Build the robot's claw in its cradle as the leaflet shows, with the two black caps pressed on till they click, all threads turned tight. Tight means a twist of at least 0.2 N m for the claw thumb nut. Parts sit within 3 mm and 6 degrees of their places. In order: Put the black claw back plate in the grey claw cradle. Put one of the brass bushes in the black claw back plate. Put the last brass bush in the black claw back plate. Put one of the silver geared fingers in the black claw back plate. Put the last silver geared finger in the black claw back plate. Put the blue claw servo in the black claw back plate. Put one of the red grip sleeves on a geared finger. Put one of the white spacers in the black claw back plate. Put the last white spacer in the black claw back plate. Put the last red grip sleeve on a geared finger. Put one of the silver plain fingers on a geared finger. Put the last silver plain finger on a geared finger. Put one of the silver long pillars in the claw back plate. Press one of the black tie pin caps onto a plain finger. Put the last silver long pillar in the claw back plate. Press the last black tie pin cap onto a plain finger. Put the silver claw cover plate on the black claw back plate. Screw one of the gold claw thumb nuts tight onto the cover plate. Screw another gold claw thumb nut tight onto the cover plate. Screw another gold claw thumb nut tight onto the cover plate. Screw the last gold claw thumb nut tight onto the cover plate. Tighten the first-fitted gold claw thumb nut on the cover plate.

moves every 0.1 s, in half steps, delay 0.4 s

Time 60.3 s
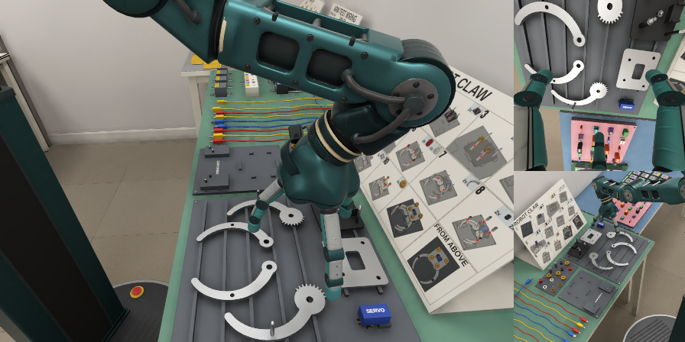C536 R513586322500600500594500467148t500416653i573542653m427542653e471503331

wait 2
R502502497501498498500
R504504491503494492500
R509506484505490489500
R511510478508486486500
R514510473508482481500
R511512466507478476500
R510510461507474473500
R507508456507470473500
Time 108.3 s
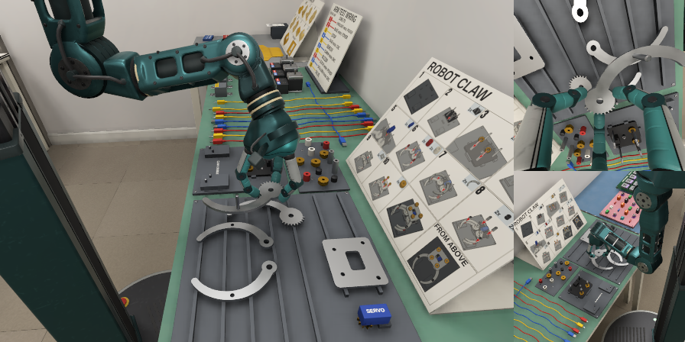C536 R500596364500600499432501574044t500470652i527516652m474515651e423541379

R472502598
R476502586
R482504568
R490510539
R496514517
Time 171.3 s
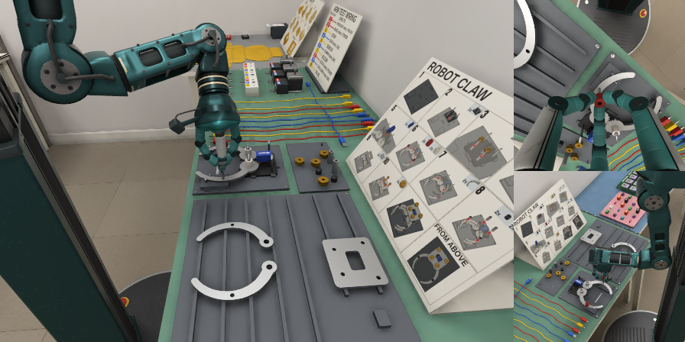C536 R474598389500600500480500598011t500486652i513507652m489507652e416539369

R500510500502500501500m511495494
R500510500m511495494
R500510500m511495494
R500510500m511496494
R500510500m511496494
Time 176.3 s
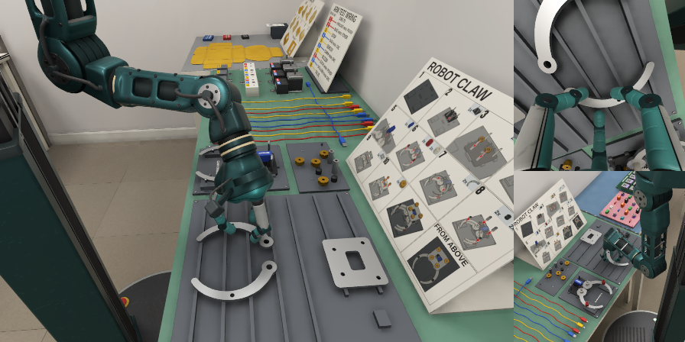C536 R488609349500600500444500583040t500472653i525514653m475514653e416540383

R500508500
R500508500
hold
hold
R500500500t500502500i498499500m502499500
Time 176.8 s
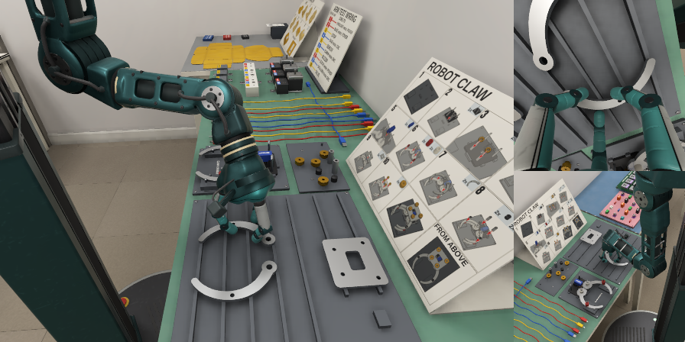C536 R489610350500600500445500583040t500472653i525514653m475514653e417540382

Rt500506500i495497500m505497500
hold
Rt500503499i497498499m503498499
Rt500505498i493496497m507496497
Rt500503499i496498498m505497498
Rt500503499i496498499m505497498
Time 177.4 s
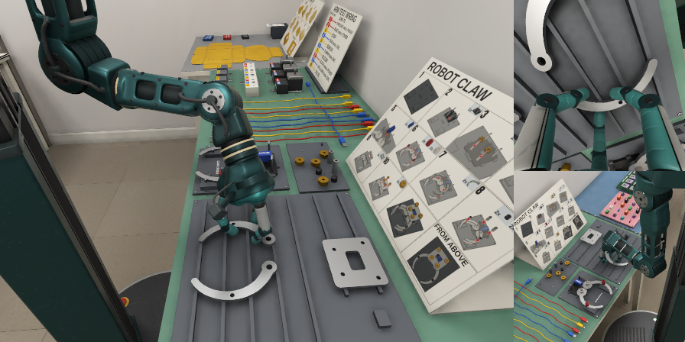C536 R489611350500600500445500583036t500474653i523513653m477513653e417540382

Rt500502499i497498499m506497498
hold
Rt500503499i497498499m507496498
hold
hold
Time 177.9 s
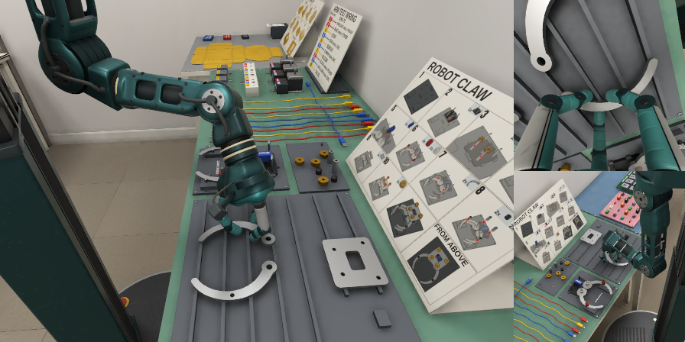C536 R489611350500600500445500583026t500479652i517510651m480512652e417540382

R499486502t500501500i499499500m506497498
R499470504m505497498
R497452522t500499500i501500500m504498498
R495438545t500499500
R490438569i501501500m503498498
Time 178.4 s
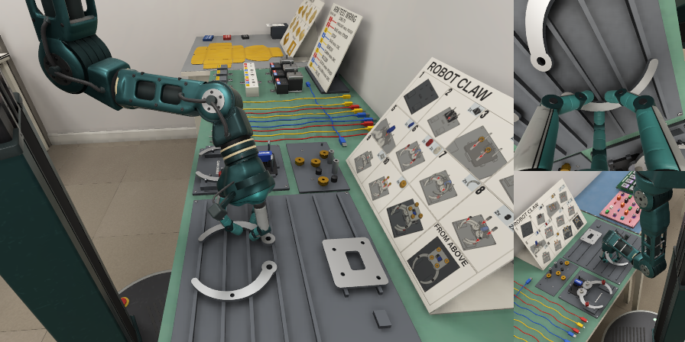C536 R489611350500600500445500583024t500481651i516509651m480512653e417540382

R487450584m503498499
R486470593t500501500i499499499m505497498
R486490596t500502499i497498498m507496497
R487500598i497498499
R486502600
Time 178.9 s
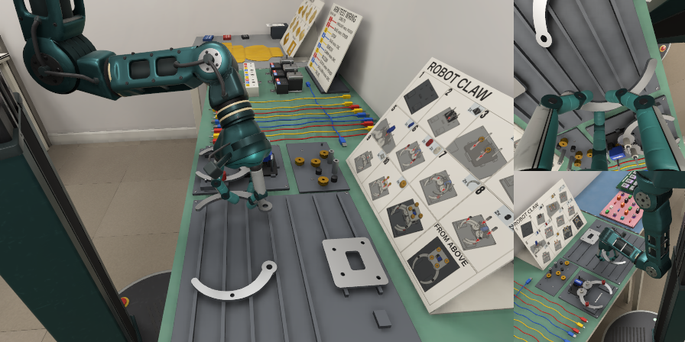C536 R488597361500600499445501583026t500480651i517510651m479512652e412539380

R487500598t500502499i497498499m508496497
R486500600
R486502600
R487502598t500502500
R486500596
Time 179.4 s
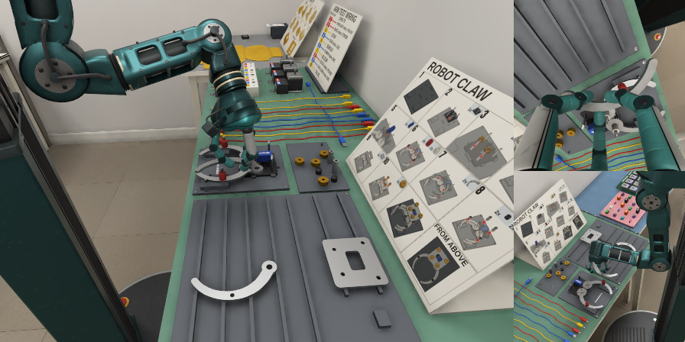C536 R484595386500600499444501583024t500481651i516509651m480512652e414539372

R486500593i498499499m507496498
R489504575t500501500i499500500m506497498
R492510556t500499500i501500500m504497498
R495514531i501501501m504498499
R499516512t500498501i502501501m503498499
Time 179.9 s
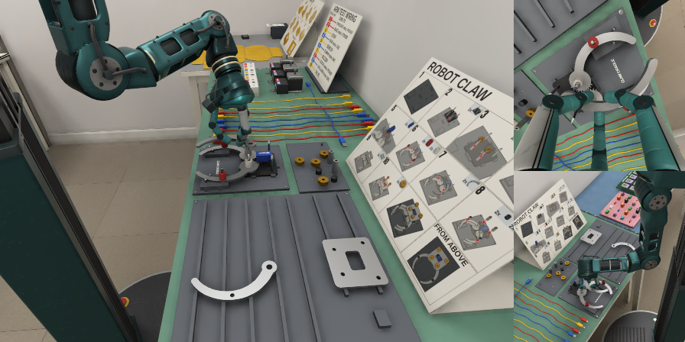C536 R480595412501600499445501583023t500482651i515509651m480512652e427541375

hold
R500504500m503498499
Ri502501500
Rt500499500m502499499
hold
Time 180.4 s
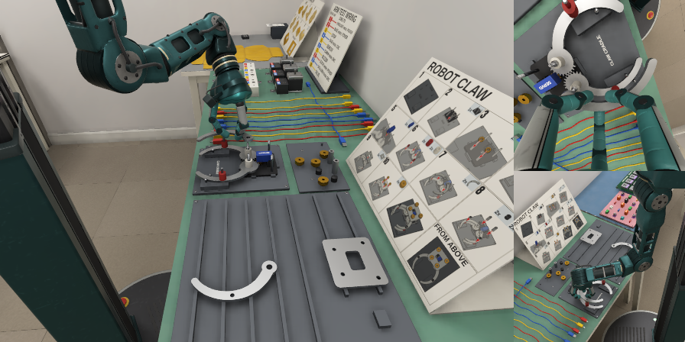C536 R479598422500600499444501583025t500480652i517510652m479512653e432541382

R500500500500504503500
R500498500501508506500m503498499
R500502500501508506500t500501499i498499499m505497498
R501506498t500502499i497498499m506497498
R501508498t500502499m506496498
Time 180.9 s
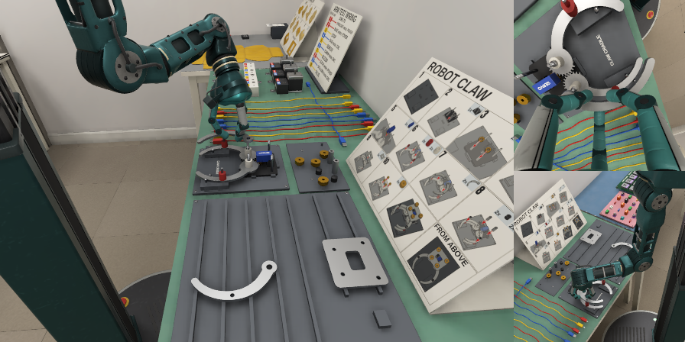C536 R479598422500600500445500583027t500479652i518511652m479512653e432541382

R500508500t500503499i495497498m508496497
R500508500
R500508500i497498499m506496497
R500508500t500501500i499500500m505497498
R500508500t500499500i501501500m504498498
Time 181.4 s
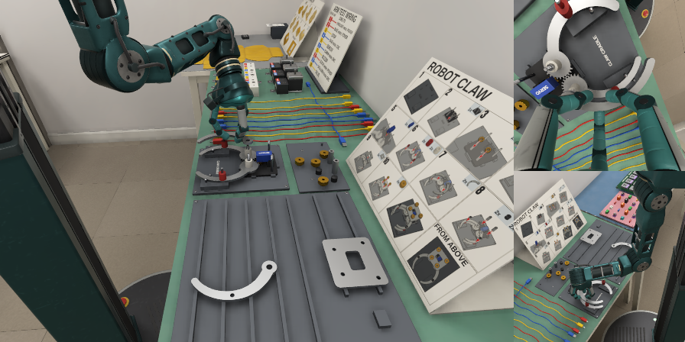C536 R479599422497600500448498586025t500480651i517510651m480512653e433541383

R500508500i502501501m504498499
R500506500t500499501m503498499
R500506500m504498498
R500506500t500501500i499500500m505497498
R500506500t500500499i500500499m504498499
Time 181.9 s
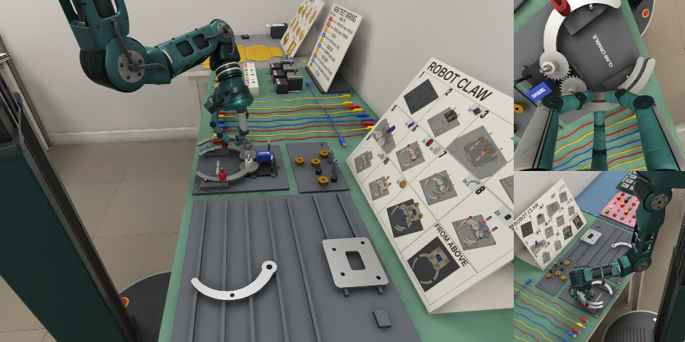C536 R479601422497600500448498586025t500480651i516509651m479512653e433541383

R500506500t500499500i501500500
R500506500m503498499
Rt500500501i500500501m504498498
Rt500501500
hold
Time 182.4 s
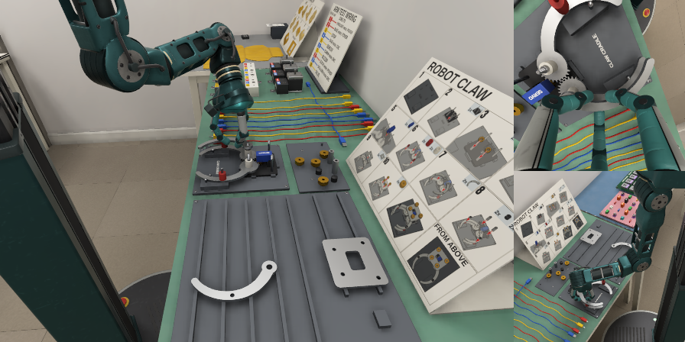C536 R479603422497600500448498586025t500480651i517510651m479512653e433541383

Rt500500499i501500500m503498499
Rt500498500i502501500m502499499
Rt500496500i504502500m500500499
Rt500494501i506504501m497501500
Rt500494501
Rt500495501i505503501m497501500
Ri502501500m499501500
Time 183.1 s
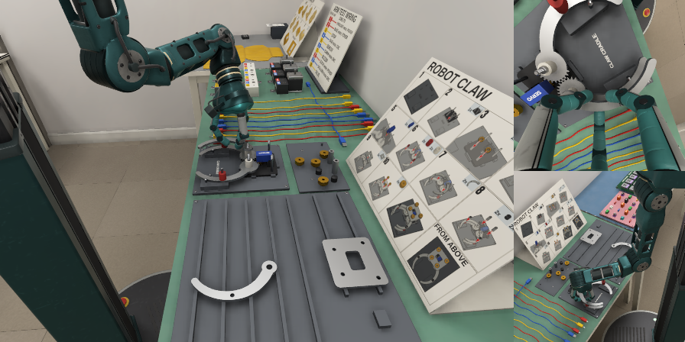C536 R479604422497600500448498586027t500479652i517510651m479512653e433541383

R500488500t500498500
R500474500t500498500i501500500m499500500
R500464497t500499500
R501462491500498500500t500501500
R504472471t500501500
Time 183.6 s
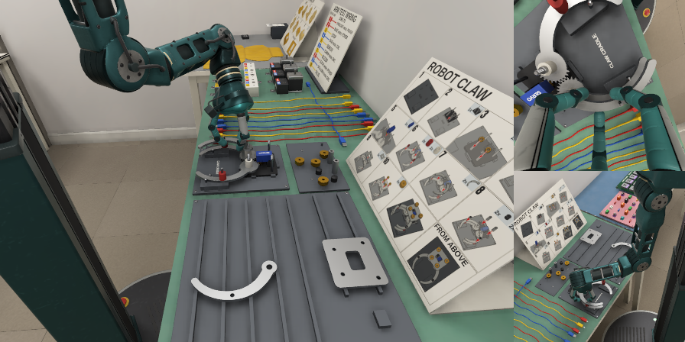C536 R479604422497600500448498586039t500472653i524514652m476514652e433541383

R506488446498500499500
R509498421498502499500
R512500403
R512500393
R510500392
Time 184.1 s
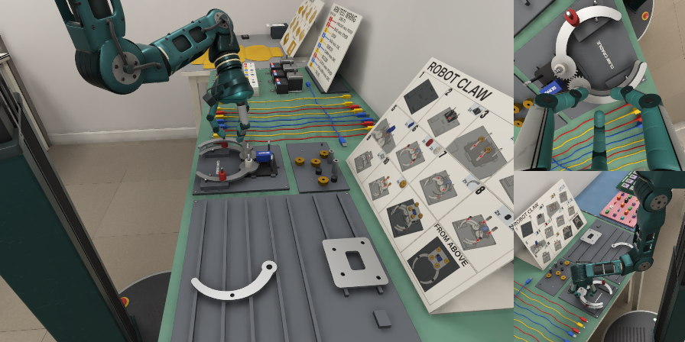C536 R479595418497600500448498585040t500472653i524514652m476514652e432541381

R512500393500500497500
R512500393
R512500393
R512502393
R513502392
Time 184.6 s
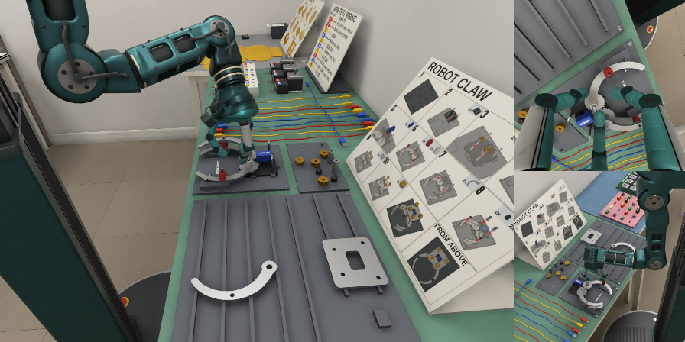C536 R482595392497600501448498586040t500472653i524514652m476514652e420540372

R513500392497498498500
R514500393
R514500393498500496500
R514508390
R513520392
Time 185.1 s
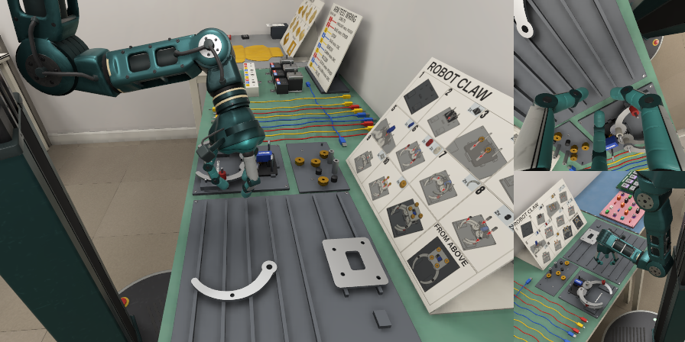C536 R485596363498600501448498586040t500472653i524514652m476514652e411539378

R513536394
R514546400
R510544419
R506534446
R504520473
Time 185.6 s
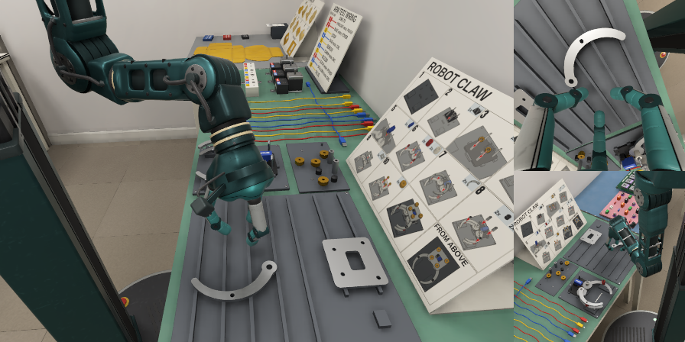C536 R488598335499600501448499585040t500472653i524514652m476514652e421540384

hold
R501500498
hold
hold
R500504500
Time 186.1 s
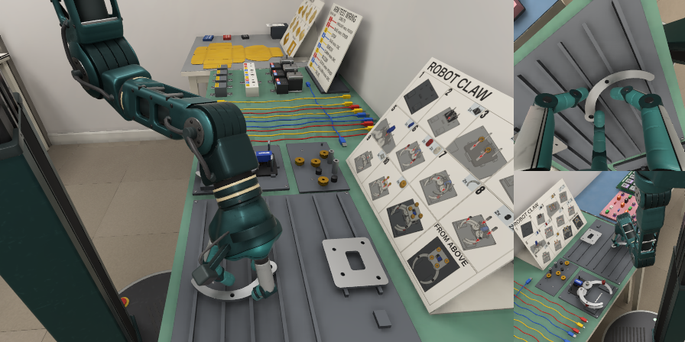C536 R490607320499600501448499585040t500472653i524514652m476514652e431541378

R500510500
R499512502
R502510501
R503506495
R506502492
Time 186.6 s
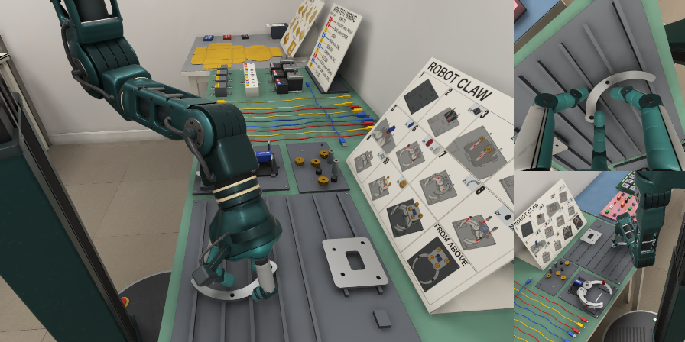C536 R490608320499600500448500585040t500472653i524514652m476514652e431541378

R507500490
R506500492
R503504495
R500508500
R499510502
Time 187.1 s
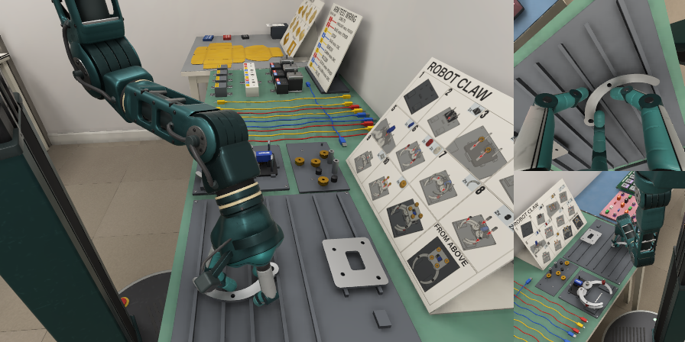C536 R491609319500600500448500585040t500472653i524514652m476514652e432541377

R500508500
hold
hold
Rt500502500i499500500m501500500
Rt500505500i496498500m504498500
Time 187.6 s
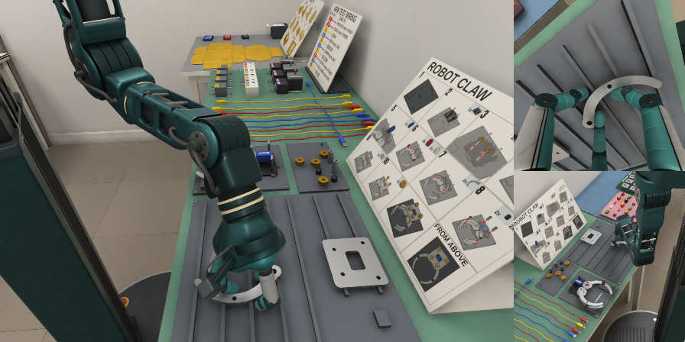C536 R491611318500600500448499585040t500472653i524514652m476514652e433541376

Rt500505500
Rt500504500i496498500m504498500
Rt500503499i497498499m503498499
Rt500506497i494496497m506496497
Ri493496497m506496497
Rt500507497i493496497m507496497
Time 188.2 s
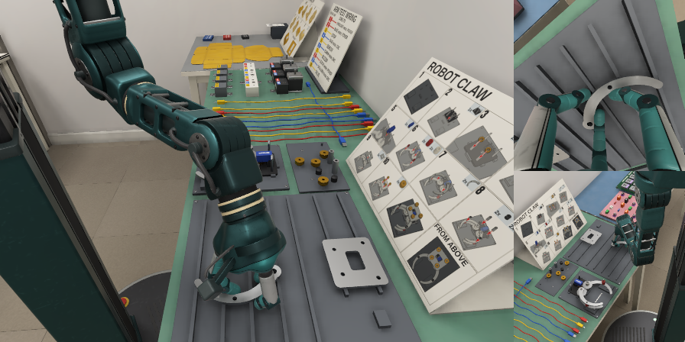C536 R491611318500600500448500585033t500476653i521512653m479512652e433541376

Rt500507498
hold
hold
R499482502
R499464504
R498446520
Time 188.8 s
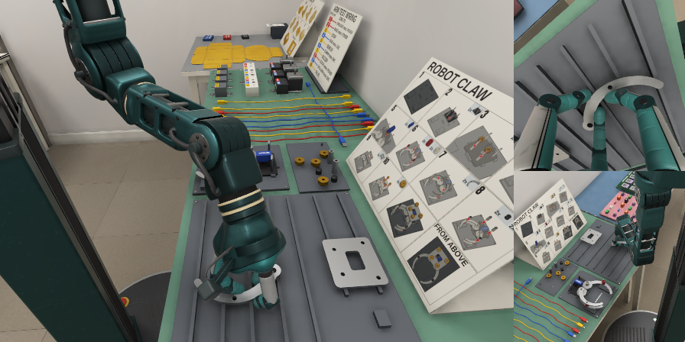C536 R491611318500600500448500585023t500477652i516509650m484509650e433541376

R496438541
R494446567
R492464585500500500500
R490484594
R491496596
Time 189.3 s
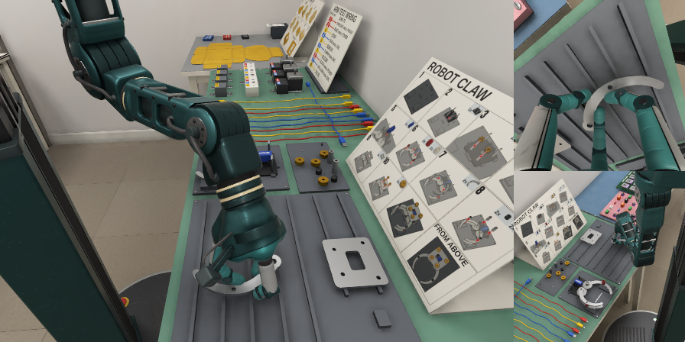C536 R491605320500600500448500585022t500477652i515509650m485509650e432541377

R490500598
R488500600
R486502600
R483502601
R482500602
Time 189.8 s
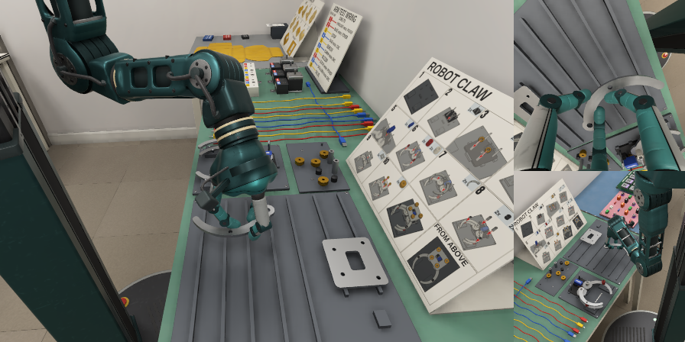C536 R489596341500600499448501585022t500477652i515509650m485509650e420540383

R481500604
R482502602
R481502599
R483502586
R486504568502502501500
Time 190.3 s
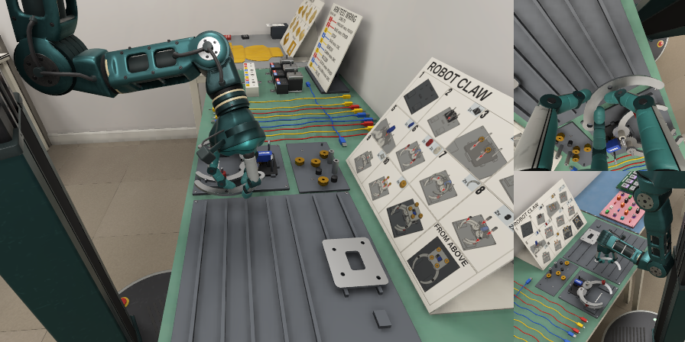C536 R485596368500600499448501585022t500477652i515509650m485509650e410539377

R491508540
R496512519
hold
hold
R500500500502500501500
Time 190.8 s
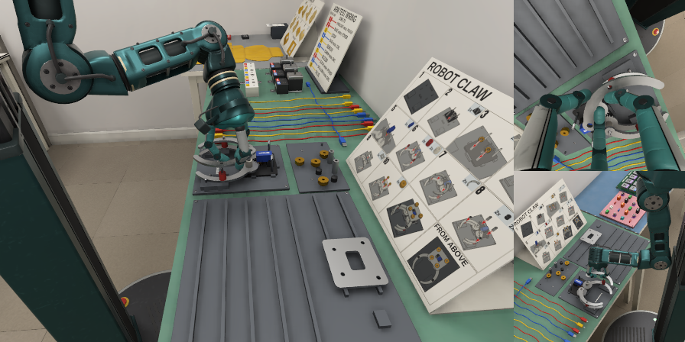C536 R480597391501600499449502586022t500477652i515509650m485509650e416540369

hold
R500500500500498500500
R500502500496494499500
R499504502491490499500
R500504503493492500500
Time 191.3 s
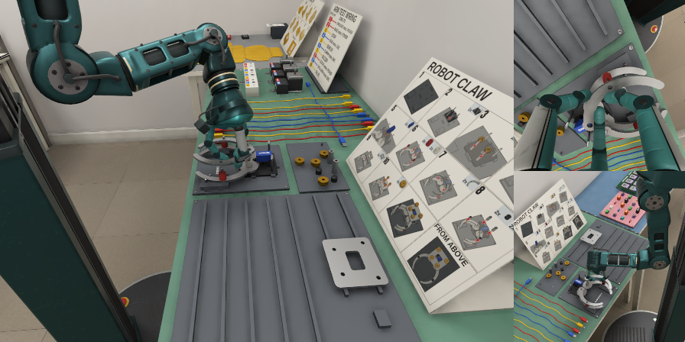C536 R480598393500600500449500586022t500477652i515509650m485509650e418540370

R500502500
R501504498
R500506500
R500506500
R500506500
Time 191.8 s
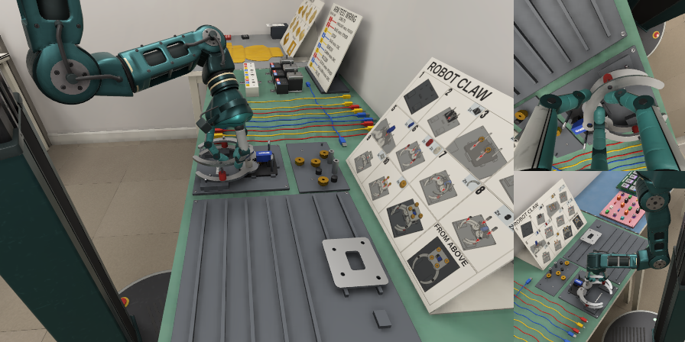C536 R480599393501600496444504583022t500477652i515509650m485509650e418540369

R500508500
R500508500
R500508500
R500508500
R500508500
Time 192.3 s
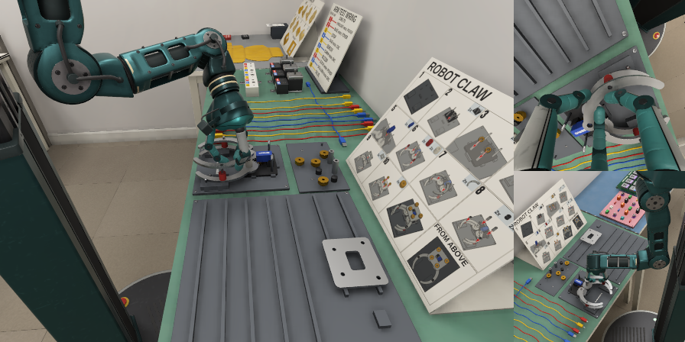C536 R480600393500600495444504583022t500477652i515509650m485509650e418540370

R500506500
R500506500
R500506500
R500508500
R500506500
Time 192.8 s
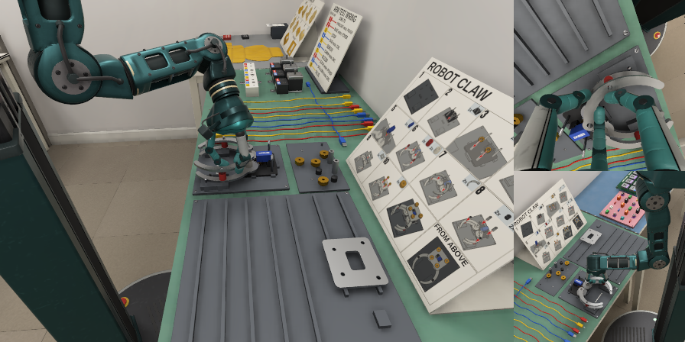C536 R480602393500600495444504583022t500477652i515509650m485509650e418540370

R500504500
hold
hold
Rm502499499
Rt500504498i501501500m499500500
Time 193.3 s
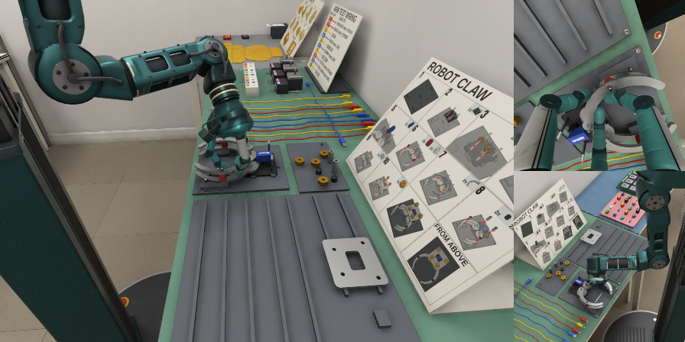C536 R480604393500600495444504583022t500477653i515508650m485509650e419540370

Rt500499499i506503502m495503502
Rt500496500i509505503m492505503
Ri509505503m492505503
Rt500497501i507504502m493504502
R501498498t500499500m494503501
R503486500
R503474502t500504500i498499500m501499500
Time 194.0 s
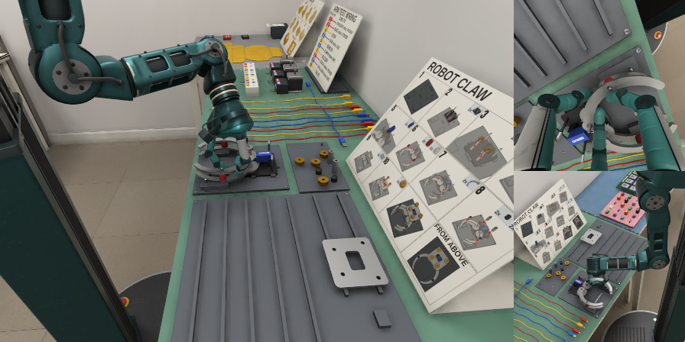C536 R480604393500600495444504583029t500475652i519511651m481511651e419540370

R506460502t500505500i495497500m504497500
R512454504t500505500
R535464510t500505500i495497500m505497500
R559482517t500504500i495497500m505497500
R579494524502500501500t500507497i490494495m510494495
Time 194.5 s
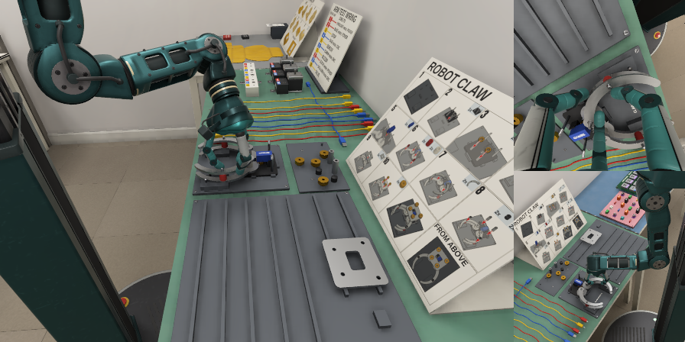C536 R480602393501600496444504583039t500473652i525514653m475514653e418540370

R591500527t500501500i498499500m502499500
R597500529503500500500
R595500528
R594498527
R594498527501500498500
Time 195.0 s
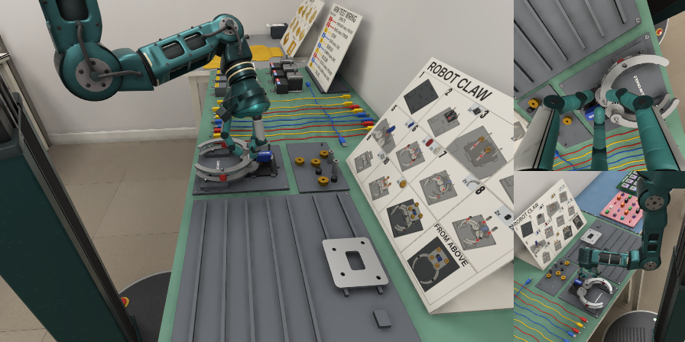C536 R491594397500600496444503583020t500482652i516509652m484509652e427541377

R595502528503500500500
R595508528
R592518526503500500500
R583528524
R562528517
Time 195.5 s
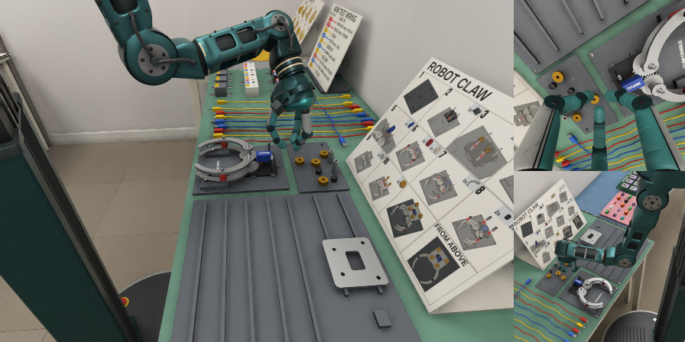C536 R517594404500600498444502583021t500481652i516509653m484509653e449538389

R541522512502500497500
R518514505
hold
hold
hold
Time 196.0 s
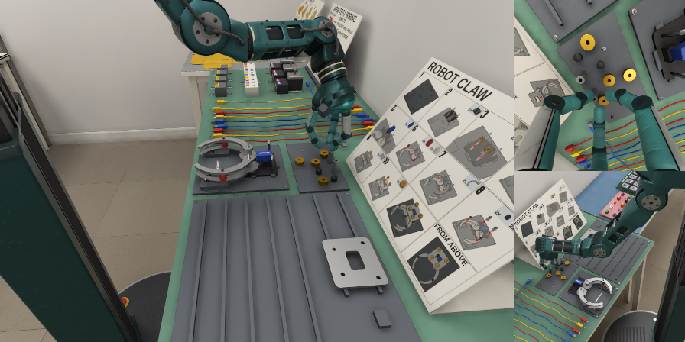C536 R539600410499600499444500583021t500481652i516509653m484509653e471528398

hold
R500504500
R500510500
R500512500
R500512500
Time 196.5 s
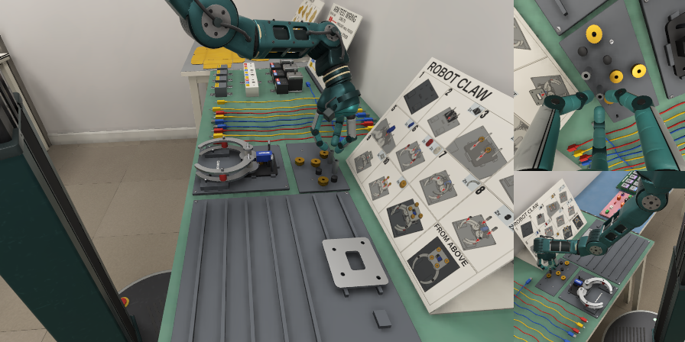C536 R541601411500600500444500583021t500481652i516510653m484509653e473527399

R500510500
R500512500
R500512500
R500512500
R500508500
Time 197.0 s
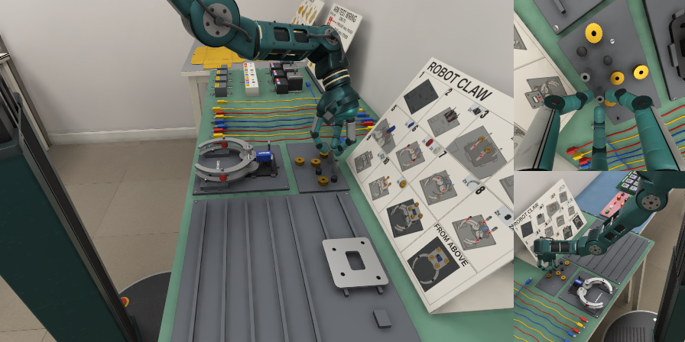C536 R541604411500600500444500583021t500481652i516510653m484509653e474526399

R500506500
R502504501
hold
hold
Rt500503500i497498500m503498500
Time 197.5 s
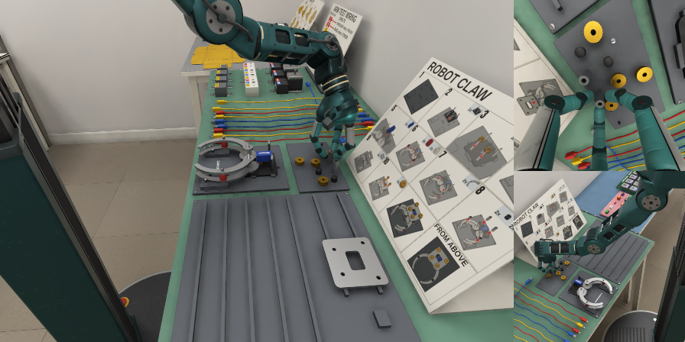C536 R541607411500600500444500583021t500481652i516510653m484509653e475525400

Rt500505500i495497500m505497500
Rt500505500
Rt500505500i495497500m505497500
Rt500505500i494497500m505497500
Rt500502499i496498498m504498498
